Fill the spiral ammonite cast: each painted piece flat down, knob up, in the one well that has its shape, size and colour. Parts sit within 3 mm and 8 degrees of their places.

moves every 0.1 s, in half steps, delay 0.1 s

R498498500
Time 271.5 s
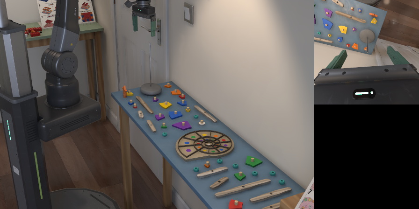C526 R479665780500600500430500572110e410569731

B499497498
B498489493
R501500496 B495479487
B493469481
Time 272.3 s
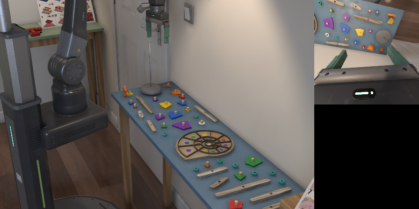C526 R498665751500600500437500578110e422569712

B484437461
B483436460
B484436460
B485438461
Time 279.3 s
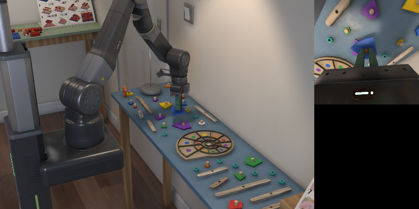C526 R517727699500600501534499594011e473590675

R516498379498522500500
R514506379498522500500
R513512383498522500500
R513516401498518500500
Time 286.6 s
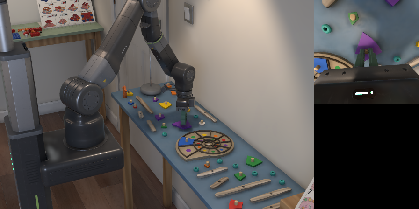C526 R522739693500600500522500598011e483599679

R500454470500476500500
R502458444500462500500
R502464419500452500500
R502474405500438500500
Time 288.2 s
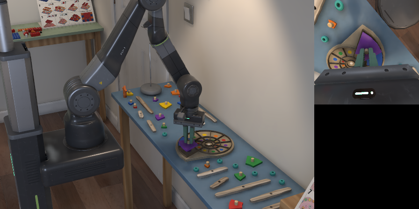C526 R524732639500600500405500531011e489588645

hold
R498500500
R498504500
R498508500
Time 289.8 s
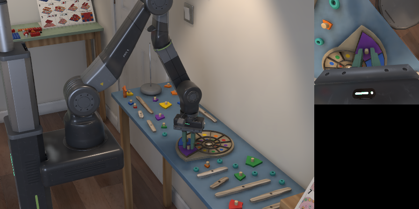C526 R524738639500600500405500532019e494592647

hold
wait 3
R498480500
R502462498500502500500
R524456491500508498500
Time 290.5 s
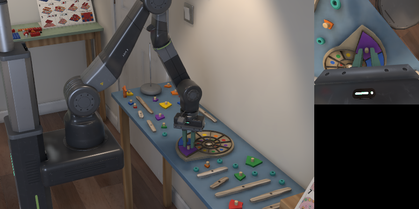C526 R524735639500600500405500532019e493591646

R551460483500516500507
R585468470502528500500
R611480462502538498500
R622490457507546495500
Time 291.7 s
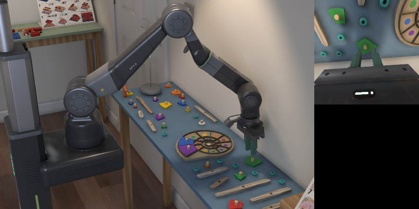C526 R582732619511599505461499592026e511607630

hold
hold
hold
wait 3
R497496504
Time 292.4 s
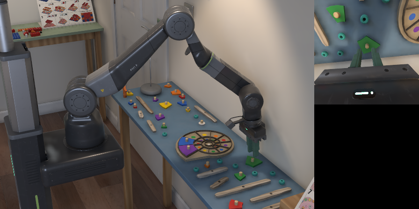C526 R583733619511599504463500593026e512609630

hold
R498498502
hold
hold
R500510502
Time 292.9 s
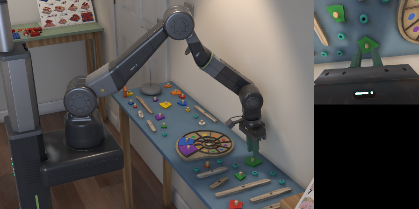C526 R583733619511599504463500593026e512609630

R500522502
R500528502
R498526502
R498520502
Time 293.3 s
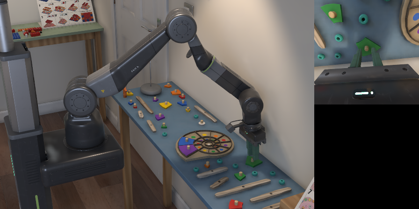C526 R583738620511599504463500593026e514612630

R498512500
R498504500
hold
R498498502500500500474
hold
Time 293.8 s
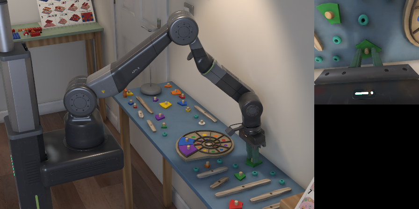C526 R583741620511599504463500593026e516614630

hold
hold
hold
hold
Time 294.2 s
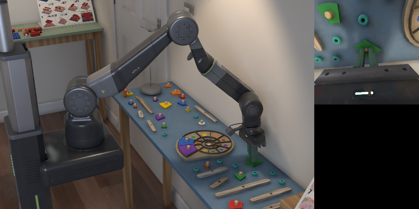C526 R583741620511599504463500593011e516614630

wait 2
R498482500
R496464501
R482452512500490500500
R466448527500478500500
R440452552500466500500
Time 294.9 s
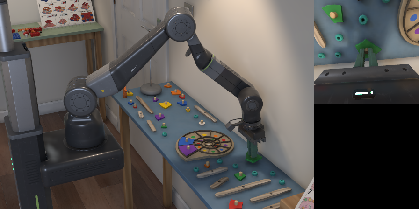C526 R582735620511599505460500592010e512609630

R419462571500454500500
R407474579500440500500
R405482579500430500500
R405492581500426502500
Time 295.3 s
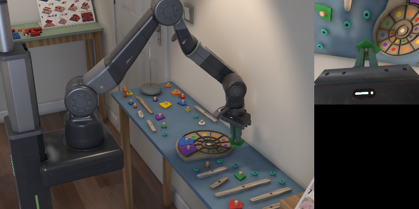C526 R566726634509599508431501573010e501597637

R403498581500426502500
R405506581500426500500
R408512577500428500500
R419516567502438502500
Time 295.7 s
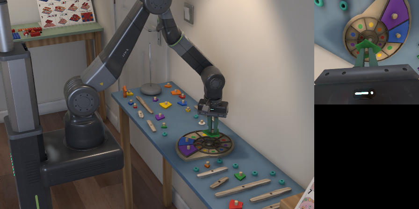C526 R546726652504599511403501524010e492591646

R436520553502450502500
R456520536500464500500
R472518522500476500500
R486510510502488500500
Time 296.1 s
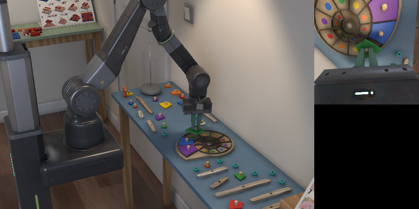C526 R532730664499599511401500485010e488590655

hold
R498498498500500500500
hold
hold
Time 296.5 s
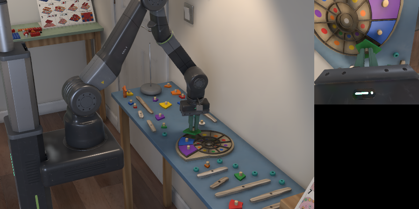C526 R530732666498599512402500480010e489591656

R500504500
R500508498
R498510498
R498510498
R498510500
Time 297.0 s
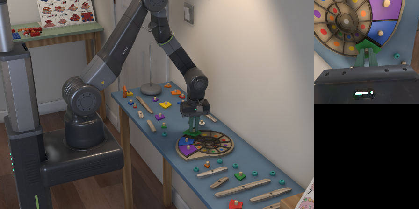C526 R530734666498599512402500480010e490592656

R498510500
R498510500
R498508500
R500508500
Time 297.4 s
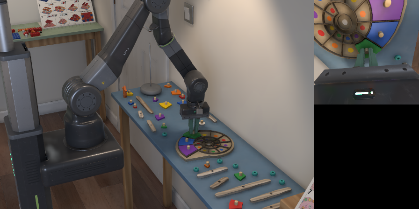C526 R530736666498599512402500480010e491594657

R498510500500500500510
R498506500500500500508
R498498500
hold
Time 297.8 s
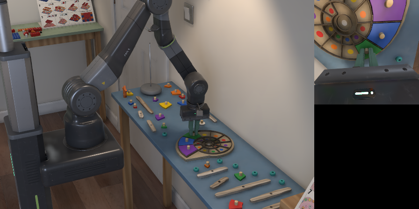C526 R530738666498599512402500480020e493595658

hold
hold
hold
hold
R498496500
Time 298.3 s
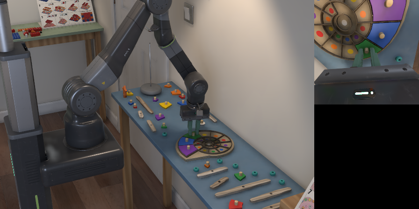C526 R530737666498599512402500480018e492595657

R498482500
R497464504
R491456521
R483458546500498500508
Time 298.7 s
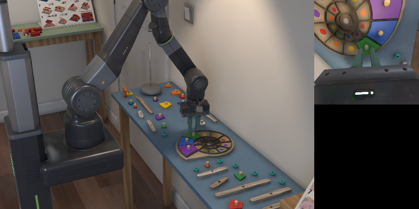C526 R530732666498599512402500480018e490592656

R472466579
R464474604
R461484616496498499500
R459490615494498499500
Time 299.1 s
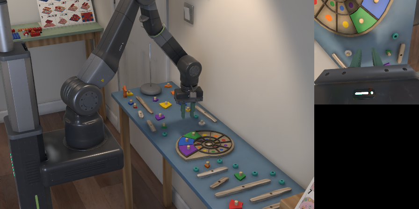C526 R524726685498599511402500479026e480588663

R457496615494498499500
R459500615494496497500
R461504616492496497500
R461508616492498499500
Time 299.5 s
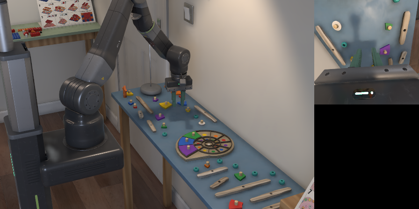C526 R515725711499600505403500477026e472591677

R459512613494498499500
R460518609496496497500
R466522592
R473524573500498500500
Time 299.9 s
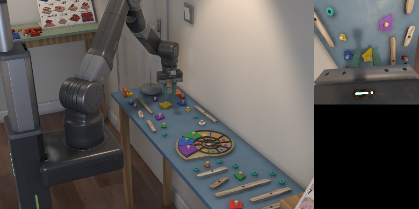C526 R507729736501600500403501475026e465598692

R483522548
R490518529
R496508512
R498502502
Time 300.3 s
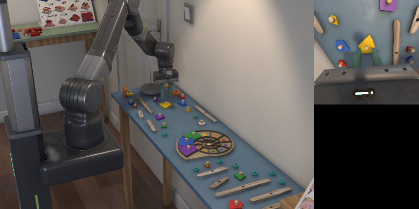C526 R504734746500600499403500474026e463605700

hold
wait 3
R501498496
hold
R501498496
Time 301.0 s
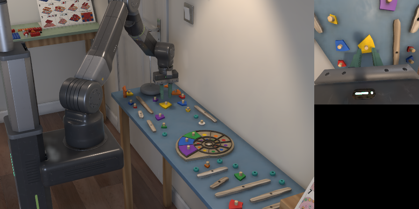C526 R504734746500600500403500474026e463605701

hold
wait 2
R500508500
R500520502
R500526502
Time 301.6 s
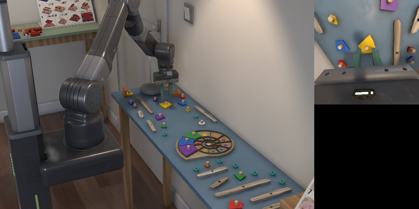C526 R504735746500600500403500474026e463606701

R498526500
R498520498
R498510498
hold
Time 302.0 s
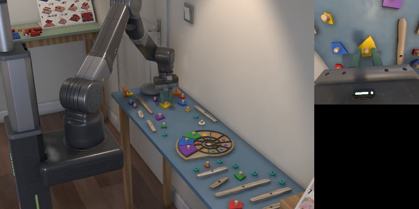C526 R504740746500600500403500474026e465609703

hold
R500500498500500500474
hold
hold
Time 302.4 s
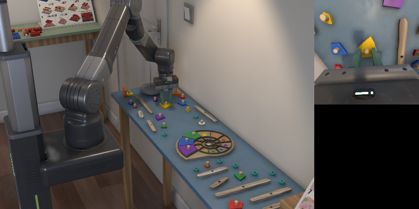C526 R504741746500600500403500474026e465610704

hold
hold
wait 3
R498480498
R501464494502502500500
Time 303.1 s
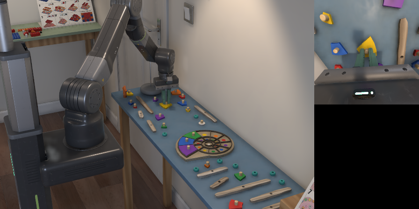C526 R504741746500600500403500474011e465610704

R507454483502510500500
R515450468500522500500
R529452442500536500500
R541460417500548500500
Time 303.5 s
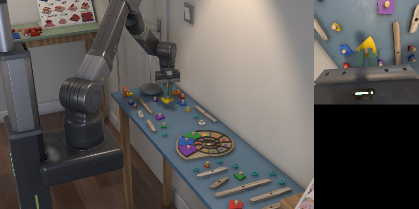C526 R507731741500600500401500486011e464603698

R547470404500562502500
R547480400498572502500
R549486400498576500500
R549490400498578500500
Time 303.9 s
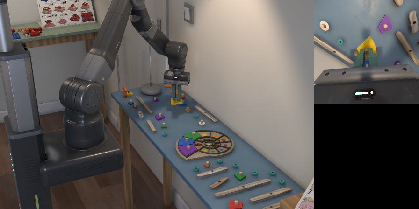C526 R517725721499600500406499534011e469596686

R549496400500578500500
R549500400500576500500
R549502400498576500500
R549506402498578500500
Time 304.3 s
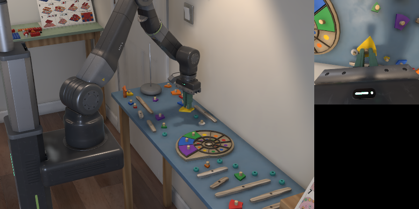C526 R528725699499600501441499581011e477592675

R549512402500578500500
R547516404500574500500
R541518417498564500500
R532520436498552500500
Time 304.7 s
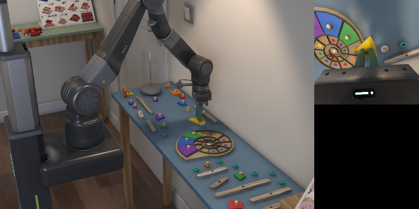C526 R538728678499600501495499600011e486593665

R521520457500538498500
R512516473500524498500
R504508486500512500500
hold
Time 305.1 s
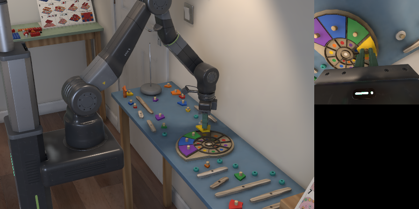C526 R543732669499600501520499598011e492596661

hold
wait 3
R498498502
hold
hold
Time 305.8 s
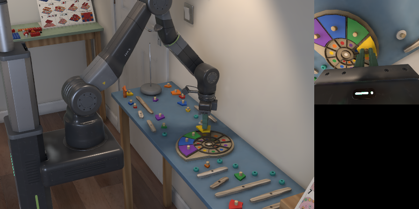C526 R543732670499600501521499598011e493596661

hold
R498502500
R498506500
R498510500
R498510500
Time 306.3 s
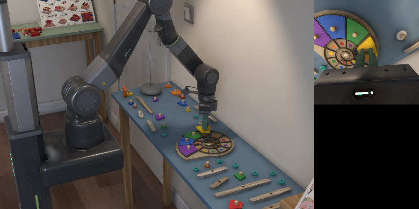C526 R543733670499600501521499598011e493597661

R498508500
R498508500
R498510500
R498510500
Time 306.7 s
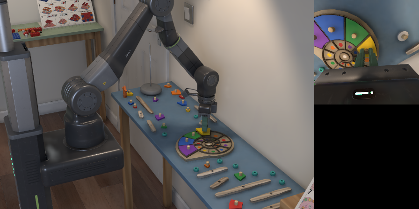C526 R542736670499600501521499598011e494598662

R500508500
R500508498
R498508498498500500510
R498504500498500500508
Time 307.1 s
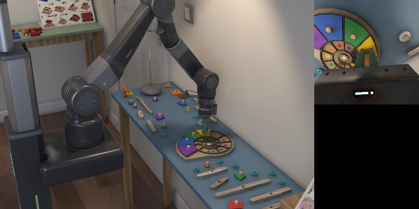C526 R543738670499600501521500598011e495600662

hold
hold
hold
hold
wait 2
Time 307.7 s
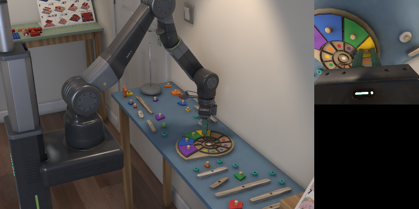C526 R543738670499600500521500598021e496600663

hold
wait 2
R498482500
R497462504
R493454521502496498500
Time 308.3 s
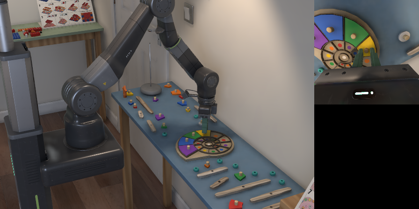C526 R543736670499600500521500598019e495599663

R487456547502490500507
R480462580500484500500
R474468607498478500500
R468478619499472496500
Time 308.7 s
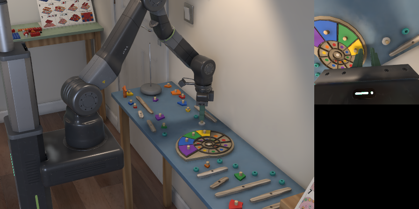C526 R539727683500600500512500599019e487594665

R468486621501468492500
R470490621502466486500
R470492621503466482500
R470496621505466481500
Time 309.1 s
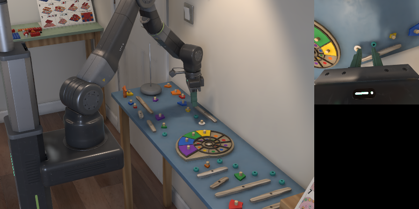C526 R533724710508600501487500599026e478595678

R470498619507466481500
R470500619507464481500
R470504621509464481500
R470508621511466481500
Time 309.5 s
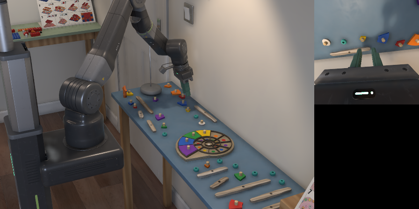C526 R527724737521597508462501592026e469598689

R470510619511466483500
R470514619510466487500
R473518615507466491500
R478520598505470497500
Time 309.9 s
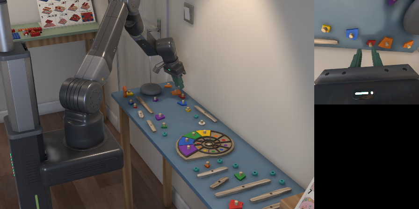C526 R520727764528594521439500579026e463605701

R481522576502476500500
R488520551502484500500
R491516531502488500500
R496508514
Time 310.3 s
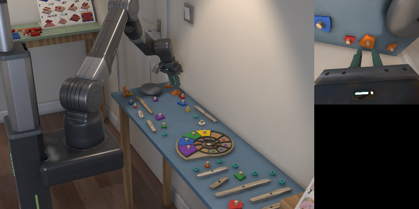C526 R517732780525593526427500569026e462615709

hold
hold
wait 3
R501496496
hold
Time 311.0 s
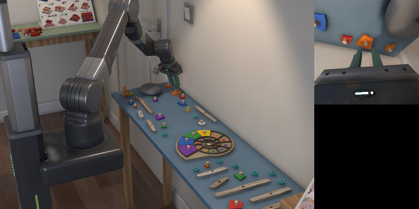C526 R517733781524593526426500567026e462616710

hold
hold
R500510498
R502524500
R502528500
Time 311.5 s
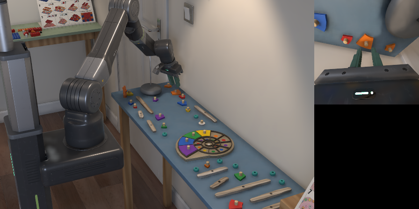C526 R517734781524593526426500567026e462617710

R500526500
R500520498
R500512498
hold
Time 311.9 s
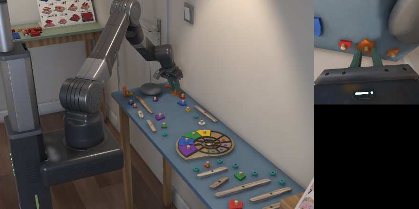C526 R517740781524593526426500567026e463621712

hold
R498498498500500500474
hold
R498498498
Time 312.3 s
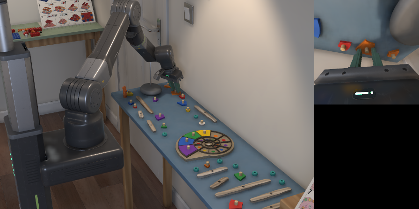C526 R517740781524593526426500567026e463621713

hold
hold
hold
R498482498
R501464494
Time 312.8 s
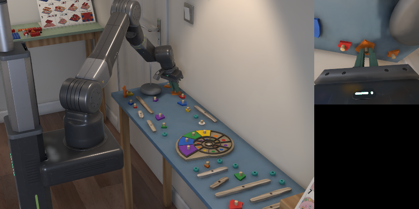C526 R517740781524593526426500567011e463621713

R505450477500496498500
R513444453500492498500
R524448421500488500500
R534458392500484502500
